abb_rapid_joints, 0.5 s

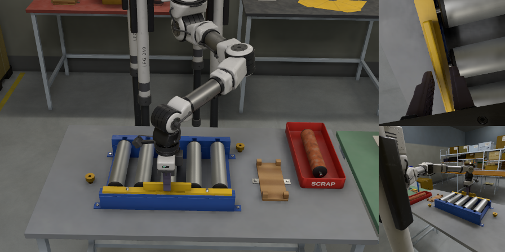R joints -17 93 97 75 85 84 48, 818 -210 96, 1 0 -100, -96 27 -1, 22. Torso joints 655. Base. Camera 1815 -417 989, -80 22 -56, 25 97 1
MoveAbsJ [-17.4,93.4,96.9,75.3,85.1,83.7,47.9], vmax, fine, tool0;
g_MoveTo 22.5;
Set_torso [655.3];
Set_base [0.0,0.0,0.0];

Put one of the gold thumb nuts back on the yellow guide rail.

MoveAbsJ [-17.1,94.9,96.0,76.2,84.0,85.0,43.2], vmax, fine, tool0;
g_MoveTo 25.5;
